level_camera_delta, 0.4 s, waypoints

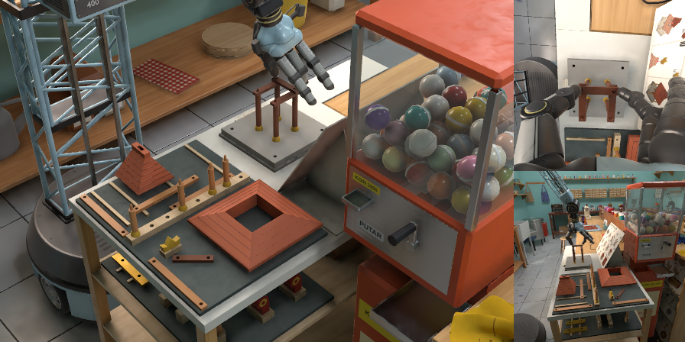R 46 1023 1682, 21 96 17, 66 -1 -75, 65, tips 0 -45 176, 30 118 163, 0 44 178, -30 119 162. Camera 2041, -1 62 79, 100 2 0

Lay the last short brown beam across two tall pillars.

R499493500500500500504t500498500i500507494m500501500r500505495
